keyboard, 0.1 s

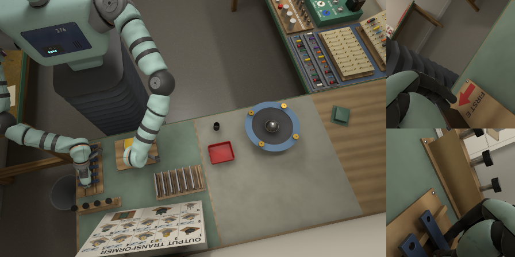R -547 1073 180, -33 94 -10, 21 -2 -98, 5, tips 13 26 105, 13 52 106, 6 36 62. L -281 1024 329, -11 99 -1, 7 -1 -100, 44, tips 13 -11 105, 18 -67 106, 4 -67 105. Base. Camera 1097, -6 93 37, 100 7 0

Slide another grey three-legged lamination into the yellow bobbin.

R> x5 L> d3 r2 s7 k1 q2 j3 x15 thumb 0 -6 0 index 0 6 0 middle 0 6 0
